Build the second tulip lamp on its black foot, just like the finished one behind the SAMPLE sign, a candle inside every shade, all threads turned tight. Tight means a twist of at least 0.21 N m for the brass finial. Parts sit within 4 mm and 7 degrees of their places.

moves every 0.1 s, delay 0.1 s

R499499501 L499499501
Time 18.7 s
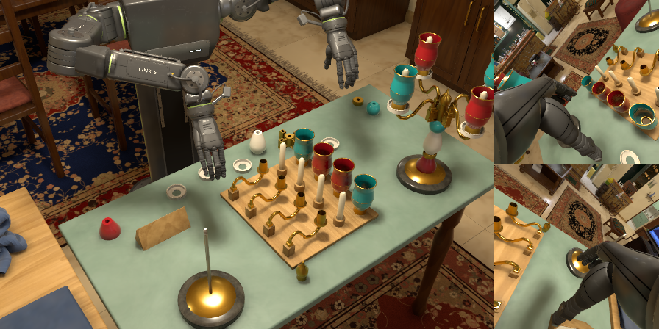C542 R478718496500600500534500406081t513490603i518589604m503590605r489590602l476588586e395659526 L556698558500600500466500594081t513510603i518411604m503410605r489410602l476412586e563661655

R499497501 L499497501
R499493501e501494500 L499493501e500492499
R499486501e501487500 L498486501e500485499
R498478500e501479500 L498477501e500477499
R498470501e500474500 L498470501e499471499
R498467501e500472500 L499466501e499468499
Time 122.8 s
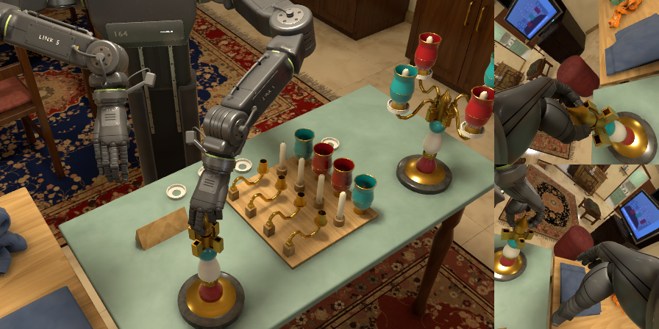C542 R436679453500600500509500400081t513490603i518589604m503590605r489590602l476588586e363620503 L476702433501600501523499597028t513481604i520440605m506440605r491465548l482465544e522641517

L499498501498446500500t501488498i499505499m500506499r500501505l501501505
L500498501498476500500t502481495i499510498m499509497r500499498l500499499
L500498501499511500500t502481494m499510496r500500497l501500498
L501498501500539500500t503480494i499510498m499511496r500500498l500500498
L501498501500552500500r500500498l500500498
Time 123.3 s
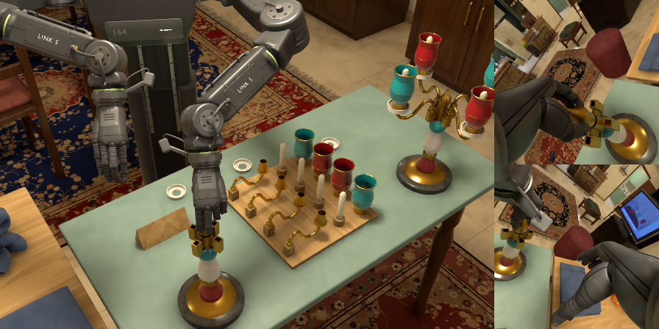C542 R436679453500600500509500400081t513490603i518589604m503590605r489590602l476588586e364620503 L476702433500600501500499600023t513477604i520442605m505441605r492466552l483467547e520639516

L501498501499557500500t501481494r500500498
L500498501499558501500i498511497r500500498l500500498
L500498501499559501500
L499498501499556502500r500499498l500499498
L499498501499542502500
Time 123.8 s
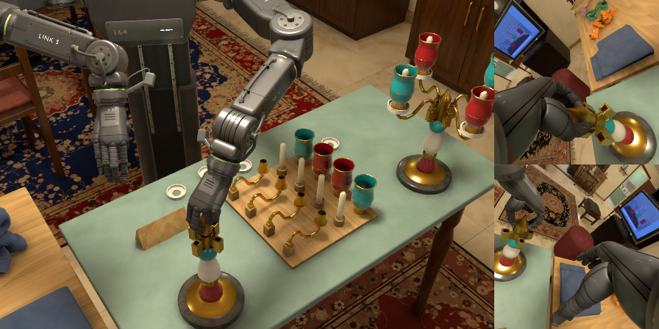C542 R436679453500600500509500400081t513490603i518589604m503590605r489590602l476588586e363620503 L477702433502600501569498572023t514477604i520441605m504442605r492466549l482466545e521648517

L498498502499525502500
L498498502499511502500
Lt499481493m501509497r500499499l500499499
L499498502
hold
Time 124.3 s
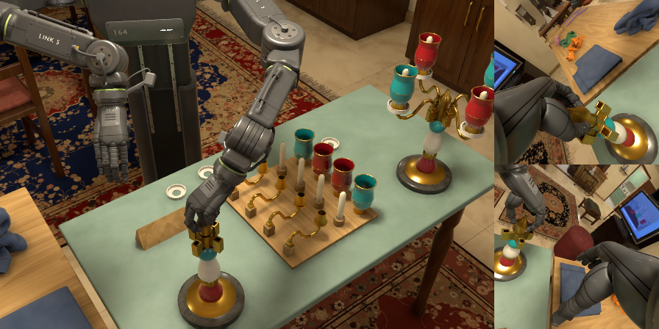C542 R436679453500600500509500400081t513490603i518589604m503590605r489590602l476588586e364620503 L477702433500600500583500555023t513477604i520442605m505442605r492464547l482465543e517651515

hold
L499498502500482499500t499490498i500505499m500505499e510491503
L499498502500464499500t501500500i500499500m499500500
L499499502500449500500t501501500m500499500
L499499502499444501500t501501500i499498500m500498500
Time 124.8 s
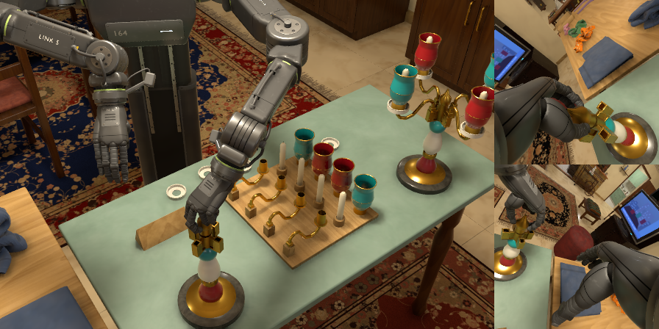C542 R436679453500600500509500400081t513490603i518589604m503590605r489590602l476588586e363620503 L477702433501600500564499577026t513479604i520440605m505441606r492464547l481465543e522646517

L499500502499442501500t500501500i499498500m500498500e497470498
L499499502499442501500t500497500i500502500m500502500r500502508l501503507
L499499501499441501500t500489498i500507499m500507498r500502507l501502506
L499498501499447501500t501482495i499511498m500511497r500500503l501501503
L499498501499476500500t502480494i499511497m499511496r500500498l500500498e487496494
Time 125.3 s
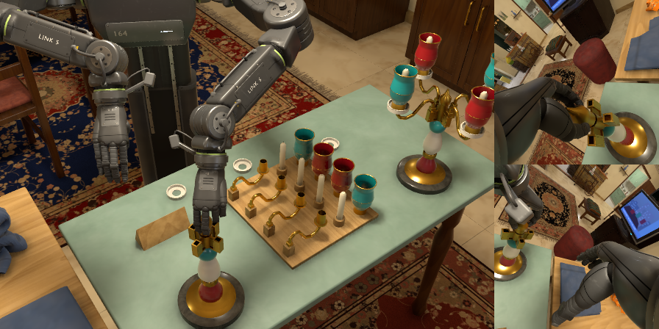C542 R436679453500600500509500400081t513490603i518589604m503590605r489590602l476588586e363620503 L476702433500600501492499600024t512478604i520441605m506441605r492466553l482467548e519637515

L499499501499510500500t503479493i498511497m499511496
L500499501500538500500r500500498l500500498
L500499502500552500500r500500498l501499498
L501498501499557500500r500500498
L500498501498559500500
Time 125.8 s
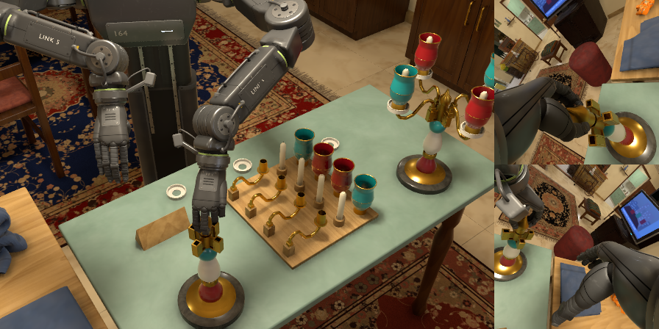C542 R436679453500600500509500400081t513490603i518589604m503590605r489590602l476588586e363620503 L477702433501600501529498596023t513477604i519441605m504442605r492466550l483466545e522640517

L500498501499559501500r500499498l500499499
L499498501499553502500t501485496i499509498m500507498
L499498501499524502500t500495499i500503500m500502500r499500500l500501500e489511495
L499499502499489501500t499500500i500499500m500499500r500501501l500501501
L499499502499461500500t499501500i500498500m500498500
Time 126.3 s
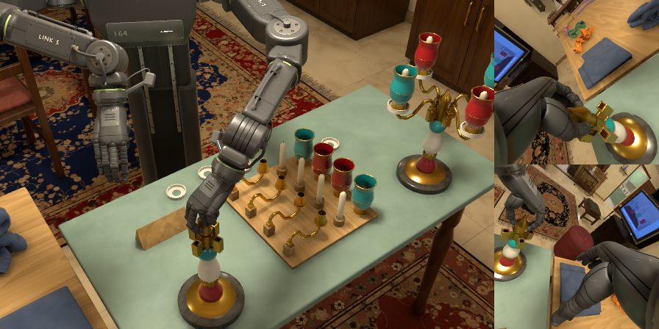C542 R436679453500600500509500400081t513490603i518589604m503590605r489590602l476588586e363620503 L477702433500600501572499569025t514479605i520441606m504442606r492466549l482466544e520647516

L499499503499448500500t499501500i500498500m500498500
L498499503499444501500t500502500i500498500m500497500
L498499502499442501500t500499500i500504500m501503500r500500506l500501505
L498498501499441501500t500496499i500503499m501503499
L499498500498446500500t501488497i500507499m501507498r500499503l500500503e473488488
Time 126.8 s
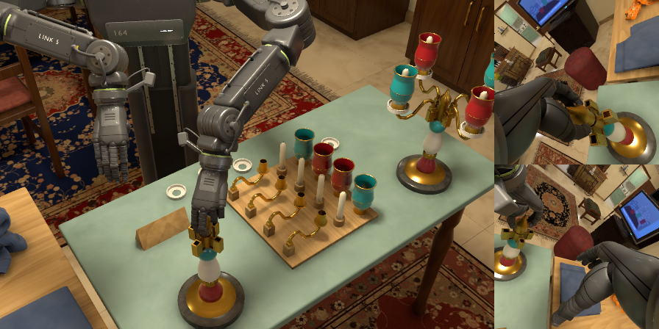C542 R436679453500600500509500400081t513490603i518589604m503590605r489590602l476588586e364620503 L476702433500600501507499600027t513479604i520440606m505440606r492467554l482467548e520636516

L500498501498476499500t501481494i499509497m500510496r500499498l500499499
L500498501499511499500t502480494i499510498m499510497l501500498
L501498502500539500500t502480494m499510497l501499498
L501498501500552500500r500500498l501499498
L501498501499557501500r499500498l500500498
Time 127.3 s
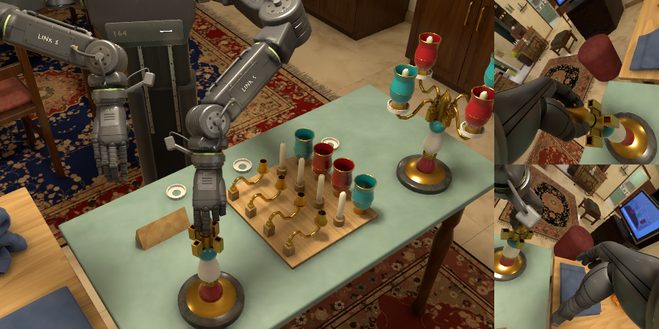C542 R436679453500600500509500400081t513490603i518589604m503590605r489590602l476588586e363620503 L476702433500600501514499599023t513477604i520441605m505441605r492466551l483466547e520637516

L501498500499558501500m500510496r499500498l500500498
L500498500499559501500
L500498501499554501500t500486496i499507498m500508497r500500499
L499498501498524502500t499495499i500502500m500502500e491513495
L499498501498490502500t499500500i500499500m500499500r500500501l500500501
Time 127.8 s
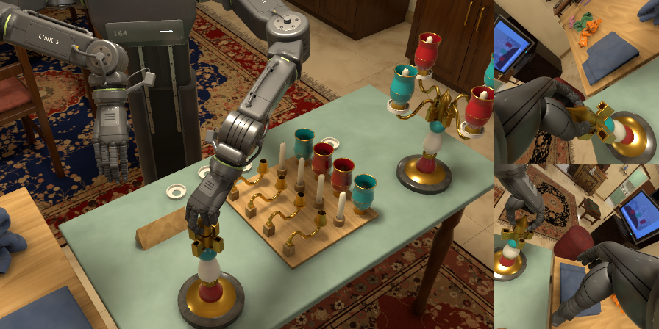C542 R436679453500600500509500400081t513490603i518589604m503590605r489590602l476588586e363620503 L477702433501600501575499566024t515478604i520441605m504442605r492466549l482466545e519648516

L499498502499461501500t499501500i500498500m500498500
L499498503500448501500t499501500i500498500m500497500
L498499503500443501500t500501500i500498500m500497500
L498499502499442501500t499499500i499501500m501503500r500500505l500501504
L498499501499441501500t499495499i499503499m501503499e475480489
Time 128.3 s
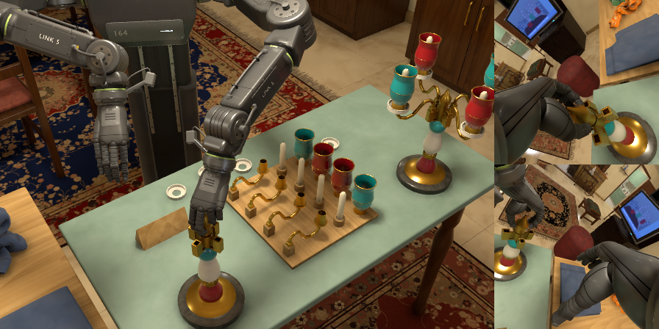C542 R436679453500600500509500400081t513490603i518589604m503590605r489590602l476588586e364620503 L477702433500600501523499597028t514480605i520438606m505439605r492466551l482467547e521636517

L499498500498447500500t500487497i499507499m500506498r500500502l501500502
L499498501499476500500t502481494i499510498m500509497r500500498l501499498
L500498501499510500500t503479493i499510498m499510497e502500501
L500498501500538500500r500500498
L501498501500552500500m500509497r500500498l500500498
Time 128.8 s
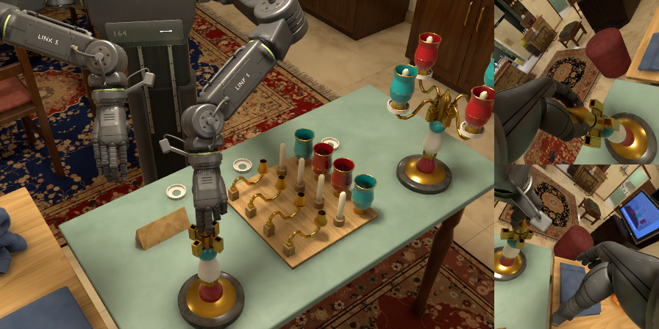C542 R436679453500600500509500400081t513490603i518589604m503590605r489590602l476588586e364620503 L476702433500600501499499600023t513477604i520441605m505441605r492466552l482466547e518633515

L500498501499557500500r500500498
L500498501499559500500r500500498l500500498
L500498501499559501500
L499498501499553502500t501485495i499508498m500507498r500500499
L499498501499524502500t500495499i500503500m500502500
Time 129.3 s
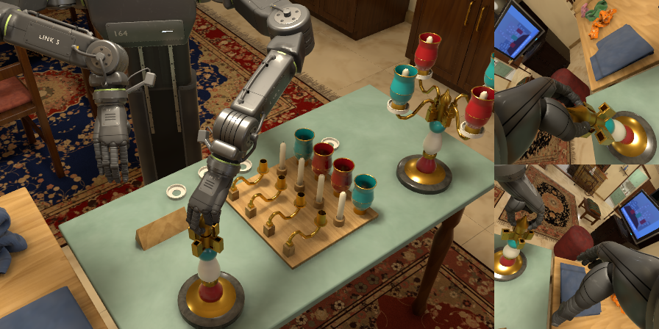C542 R436679453500600500509500400081t513490603i518589604m503590605r489590602l476588586e363620503 L477702433501600501569498572023t514477604i520441605m505442605r492466550l482466545e520645516

L499498502498490501500t499500500i500499500m500499500r500500501l500500501e503492501
L499498502499461500500t499501500i500498500m500498500
L499498503499448500500t499501500i500497500m500497500
L498499503499443501500
L498499502499442501500t500499500i500503500m500503500r500500505l501501505
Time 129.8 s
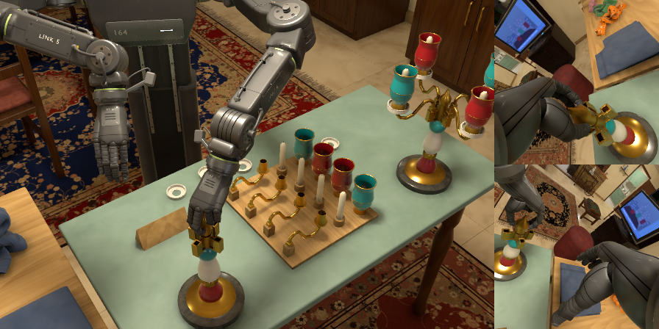C542 R436679453500600500509500400081t513490603i518589604m503590605r489590602l476588586e364620503 L477702433501600501537499593029t513480605i520438605m505439605r492466551l482466546e521637517

L498499501499441501500i500506500m500505500e472477489
L499498500499447500500m500502500
L500498501499476500500t500493498i499503499m500503499r500500501l500500501
L500498502499511499500t501484495i498505498m500506497r500500498l500500498
L501498502499539500500t503481494i498506498m500508497
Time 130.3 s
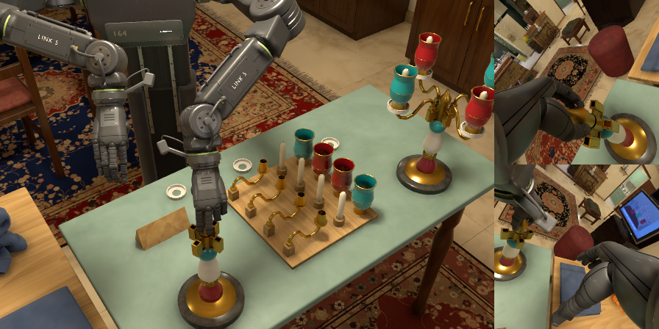C542 R436679453500600500509500400081t513490603i518589604m503590605r489590602l476588586e364620503 L476702433500600501488499599024t512478604i520442605m505441605r492466555l482467550e515631514

L502498502499552500500t502485496i499506499m500506498r500500497
L502498501499557500500t501484495i499507498m500508497l501500498
L501498500499558500500t500483495i499509498m500509497r500500498
L500498500499559501500t500482494i499510497r500500498l501500498
L500498500499557502500r500500498l500500498
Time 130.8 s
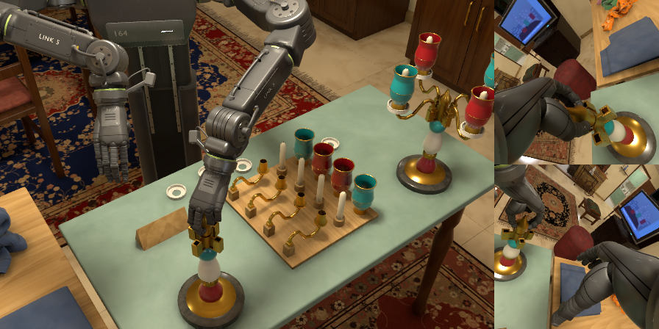C542 R436679453500600500509500400081t513490603i518589604m503590605r489590602l476588586e363620503 L477702433502600501557498582023t514477604i520441605m505441605r492466551l483467547e521641517

L499498501498543503500t499481494r500500498
hold
Lr500500498l500499498
hold
hold
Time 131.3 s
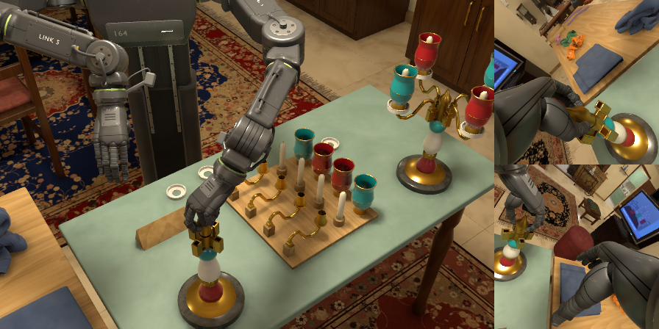C542 R436679453500600500509500400081t513490603i518589604m503590605r489590602l476588586e364620503 L477702433500600500583500556023t514477604i521442605m505441605r492466549l482466544e517649515

L499498501500501500500
Lt499481494i498508498r500499499l500499499
hold
hold
L499498501500482500500t499490497i500504499m500504498e509489504
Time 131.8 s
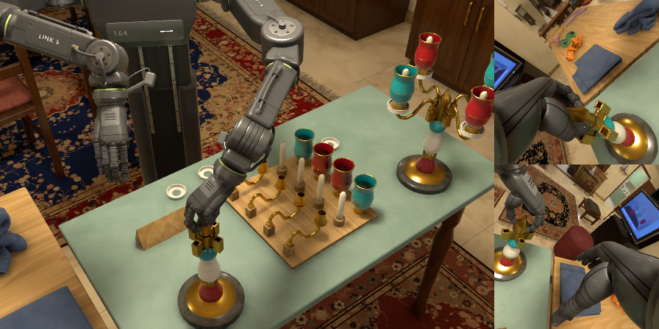C542 R436679453500600500509500400081t513490603i518589604m503590605r489590602l476588586e364620503 L477702433500600500583500555023t514477604i520442605m505441605r492466547l482465543e517649515

L499498501500464500500t501500500i501500500m500501500r500501501l500501501
L500498502500449500500t500501500i500499500m500499500
L499498502499444501500t500501500i500498500m500498500e503457502
L499499503499442501500t500501500i499498500m500497500
L498499503499442501500t499500500i499500500m500503500r499500507l501501506
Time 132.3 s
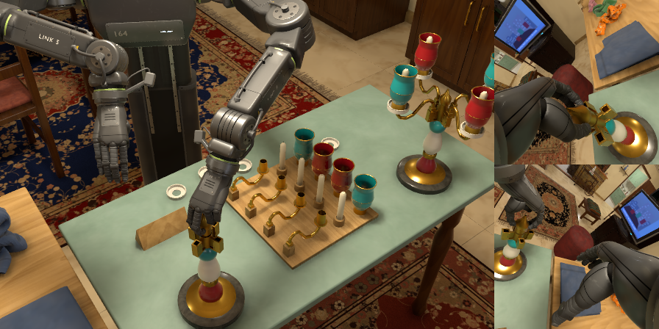C542 R436679453500600500509500400081t513490603i518589604m503590605r489590602l476588586e363620503 L477702433501600501538499593028t513480604i521439605m506439605r492467548l482466544e521636517

L499499502499441501500i499500500
L499498501498447500500t499500500m500505500
L500498501498476500500t500493499i500503500m500503499
L500498501499511500500t501485497i499507499m499506498r500499498l500499498
L501499502500538500500t502479493i499510498m499508496r500500497l500500498
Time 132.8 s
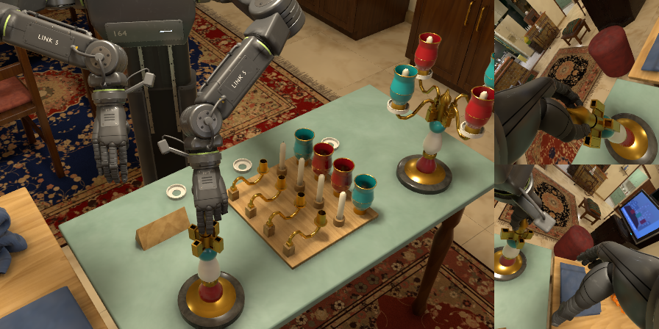C542 R436679453500600500509500400081t513490603i518589604m503590605r489590602l476588586e364620503 L476702433500600500488500599025t512478604i520441605m505441605r491466555l482467549e515630515

L501499502500552500500t501487497i499506499m500506498
L501499501499557500500t501486495i499507498m500507497r500500498l501500498
L501499500499559500500t501485495i499509498m500508497r500500498
L500499500499559501500t501483494i499510497m500509496r500500498l501499498
L500498501499554502500t500487496i499507498m500507498l500500499
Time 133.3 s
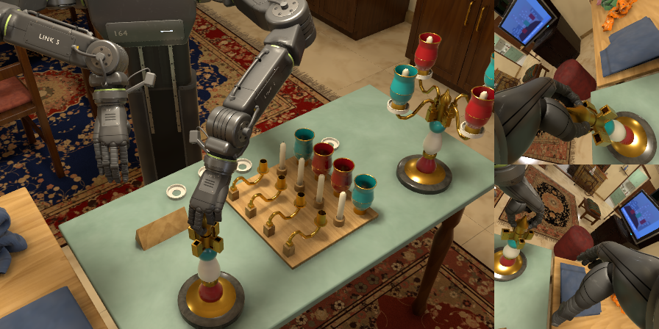C542 R436679453500600500509500400081t513490603i518589604m503590605r489590602l476588586e363620503 L477702433502600501558498582023t514477604i520440605m505441604r491466551l483467546e521641517

L499498502499524502500t499495499i500502500m500502500r500500501l500500501e493517497
L499498502499490502500t499500500i500499500m500499500
L499498502499461501500t499501500i500498500m500498500
L499499503499448501500t499501500i500498500m500497500e499457501
L498499503499443501500t500501500m500498500e488459496
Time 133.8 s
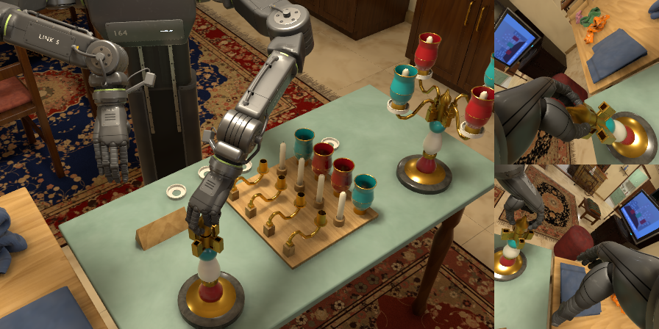C542 R436679453500600500509500400081t513490603i518589604m503590605r489590602l476588586e363620503 L477702433501600501551499586028t513479604i520438605m505439605r492466552l482467547e522639517

L498499502499442501500t500498500m500502500r500500504l500500503e481471493
L499499501499441501500m500504500
L499498500499447500500r500500503
L500498501499476500500t500494499i500503500m500502500r500499500
L499498501499510500500t502486496i499507499m500504498r500500498l500500498e503502501
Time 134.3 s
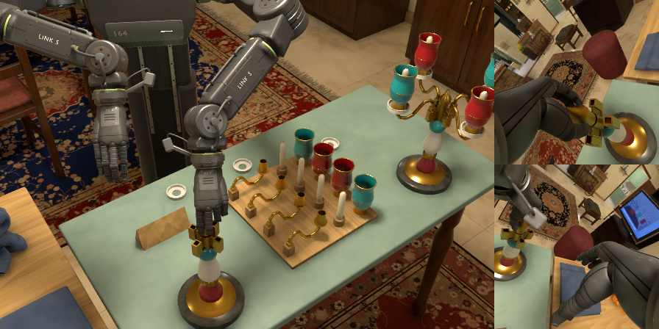C542 R436679453500600500509500400081t513490603i518589604m503590605r489590602l476588586e364620503 L477702433500600500484500599026t512479604i520438605m505441605r492466556l482467550e515631514

L499499502500538500500t503479493i499510498m500507497
L500499501500552500500r500500497l501500498
L500498501499557500500t502486497i500507499m500506499l501500498
L500498500499558500500t502485496i499508498m500507498r500500498
L499498501498559500500t503483495i499509498m500508498r500500498l500500498
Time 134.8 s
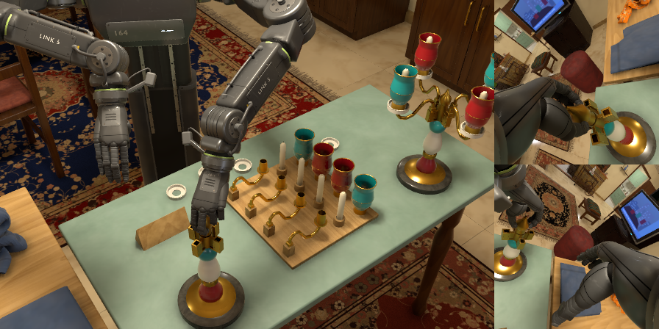C542 R437679453500600500509500400081t513490603i518589604m503590605r489590602l476588586e364620503 L477702433501600501544499590023t512476604i520439605m505441605r492466552l483467547e521638517

L499498501498554501500t502486496i499507499m500506498
L498498502498524502500t500495499i500502500m500502500r500499500l501500500
L498499502499490501500t499500500i500499500m500499500r500500501l500500501e502493501
L498499503500461500500t499501500i500498500m500498500
L498499503500448500500t500501500i500497500m500497500
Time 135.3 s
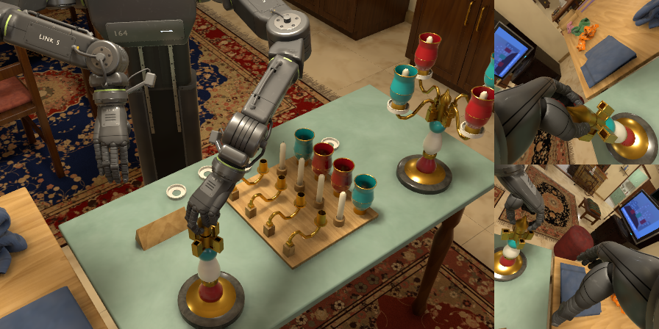C542 R436679453500600500509500400081t513490603i518589604m503590605r489590602l476588586e363620503 L477702433501600500563499577026t512478605i520439605m504440605r492466552l482467547e521642517

L498499503499443500500m500497500
L499499502499442500500t501499500i500503500m501503500r500500504l500500503e481470493
L499498501499442500500i500505500m501505500
L500498500498447500500m501500500
L500498501498476499500t500496499i500501500m500502499
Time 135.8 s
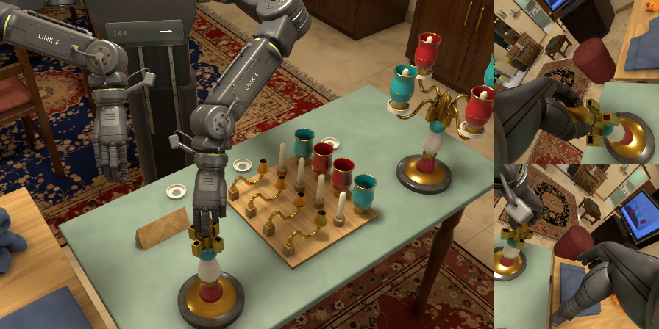C542 R436679453500600500509500400081t513490603i518589604m503590605r489590602l476588586e364620503 L476703433499600501492499600026t512479605i520440605m506439606r492466555l482467549e516631515

L501498501498511499500t501487497i499504499m500506498r500500498l500500499
L501498502499539499500t503480494i499507498m499509497l500500498
L501499501500553500500t502485496i499506499m500507498r500500497l501500498
L501498501499557500500t501484495i499507498m500508497l501500498
L501498500499558500500t501483494i499509498m500509497r500500498l501500498
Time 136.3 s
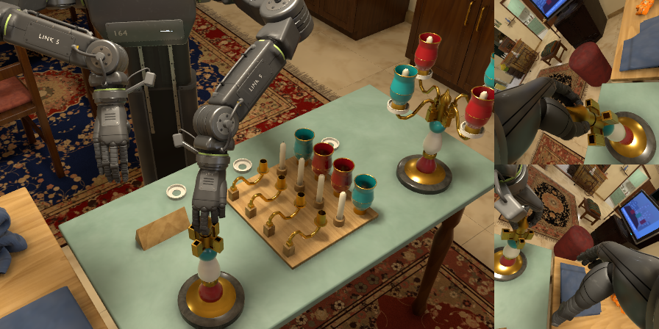C542 R436679453500600500509500400081t513490603i518589604m503590605r489590602l476588586e364620503 L477703433500600502529498596024t514476604i520440605m505440605r492466553l482467547e520635517

L500498500498559501500t501481494i499510498m500510497r500500498
L500498501499553502500t500485496i499507499m500507498
L499498501499524502500t499495499i500502500m500502500r500500501e492518497
L499498502499490501500t499500500i500499500m500499500l500500501
Re501502499 L499498502499461500500t499501500i500498500m500498500e507470503
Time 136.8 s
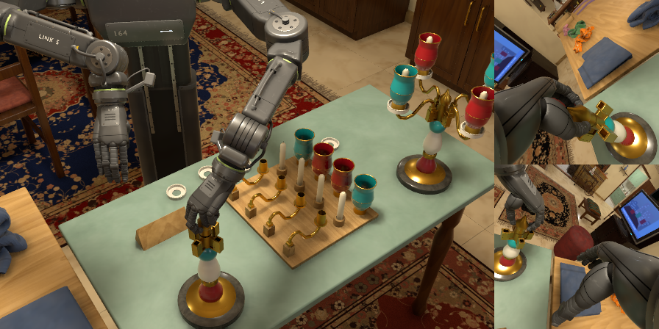C542 R436679453500600500509500400081t513490603i518589604m503590605r489590602l476588586e364620503 L477702433500600500572499569025t514478605i520440605m505440605r492467552l483467546e520645516

L499499502499448500500t500501500i500497500m500497500
L498499503499443501500
L498499502499442501500t499499500i500504500m500503500r500500503l500501503
L498499501499441501500i500506500m500505500
L499498500499447500500i500506500m500505500
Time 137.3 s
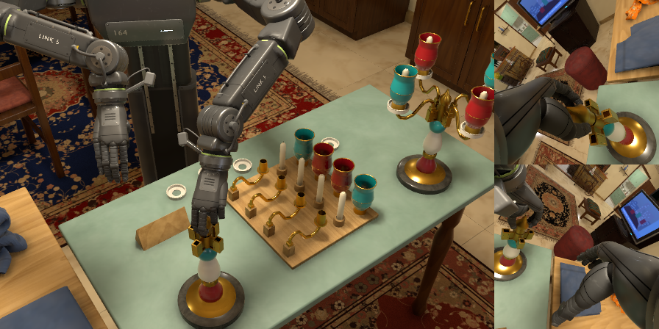C542 R436679453500600500509500400081t513490603i518589604m503590605r489590602l476588586e363620503 L476703433500600501507499600027t513479605i520440606m505439606r492467555l482468549e518631515

L500498501499476500500t501494498i499502499m500502499
L501498502499511499500t502485496i499504499m500505498r500499498l500499499
L501499502499539499500t503478493i499507498m500508497r500500497l501500498
L502498502499552500500i499509498m500509497l501500498
L501498501499557500500t501479493i499511497m500510496r500500498l501500498
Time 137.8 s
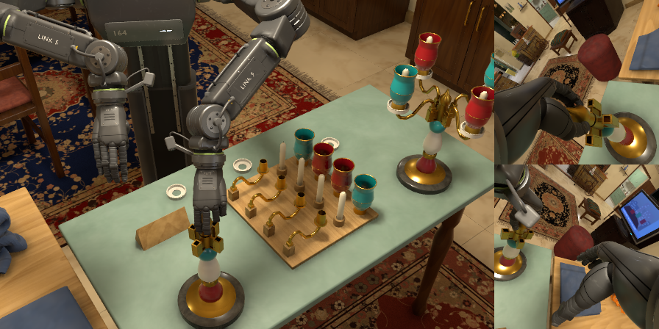C542 R436679453500600500509500400081t513490603i518589604m503590605r489590602l476588586e363620503 L476703433500600501514499599023t514476604i520440605m505440605r492467553l483467548e519633516

L501498500499558500500i498511497r500500498l500500498
L500498500499559501500r500500498l500500498
L500498501499557502500r500500498l500500498
L499498501498543503500
Lt500480493m499509497r500500498l500499498
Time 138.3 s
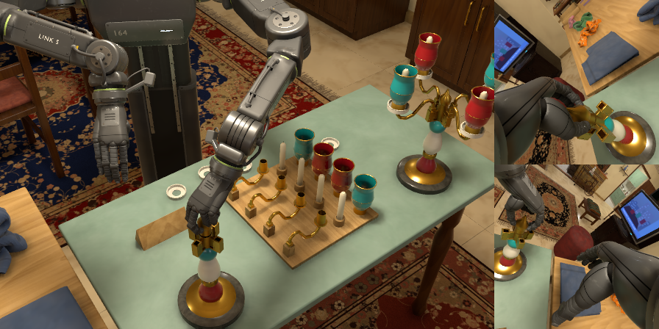C542 R436679453500600500509500400081t513490603i518589604m503590605r489590602l476588586e363620503 L477703433501600501578499563023t514476605i520441605m505441605r492467550l483467545e519647516

L499498502
hold
Lt500481493r499499499l500499499
L499498501500501500500t499487496i499507498m501506498
hold
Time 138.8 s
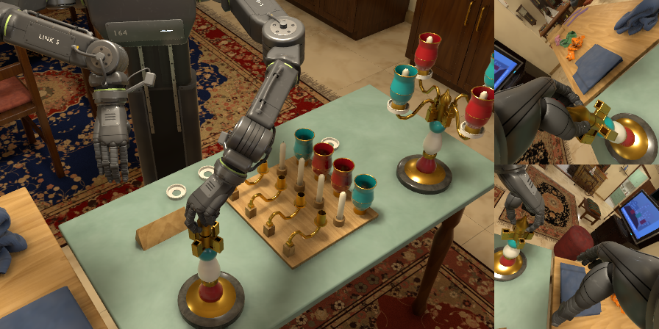C542 R436679453500600500509500400081t513490603i518589604m503590605r489590602l476588586e363620503 L477703433499600500583501556023t514477604i520441605m505441605r492466548l482466543e518648515

Lt498486495r500499499l500499499
L499498502t498485495
L499498502500490500500t499492498i500504499m500503499
L499498501500473499500t501500500i500499500m499500500r500501501l500501501e512483505
L500498501500457500500t501501500m500499500
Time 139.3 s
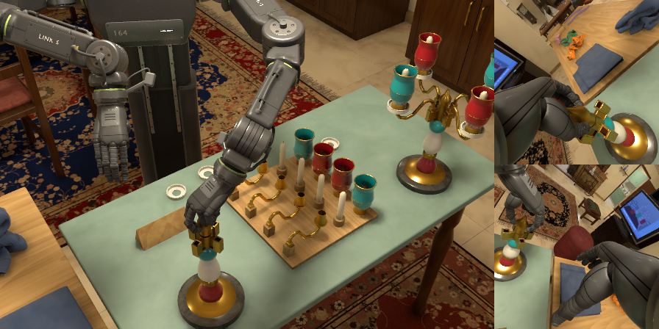C542 R436679453500600500509500400081t513490603i518589604m503590605r489590602l476588586e363620503 L477703433500600500578500563025t513478604i520440605m505440605r492465548l482465543e519647516

L499498502500447500500t501501500i499498500m500498500
L499499503499443501500t501501500i500498500m500497500
L498499503499442501500t501501500i500498500m500499500e484460495
L498499502499442501500t499500500i500499500m500505500r500500507l501501506
L499499501499441501500m500505500e473488489
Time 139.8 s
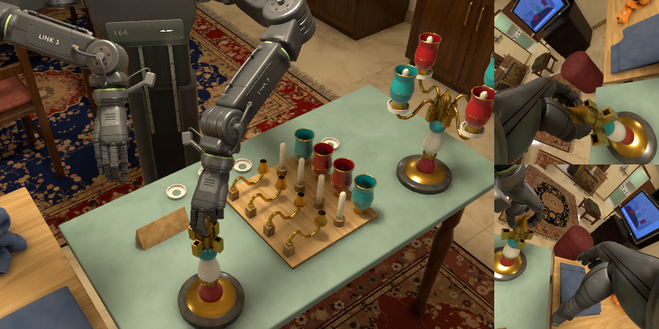C542 R436679453500600500509500400081t513490603i518589604m503590605r489590602l476588586e363620503 L477703433500600501515499599029t514480605i520437605m505439605r492466550l482466545e518632516

L500498501499460500500t499500500m500502500
L500498501499493500500t500493499i500503500m500502499r500500501
L500499502499526499500t501485496i499507499m500506498r500500498l500500498
L501499502500547500500
L501499501499555500500t501486496i499506499m500506498r500500497
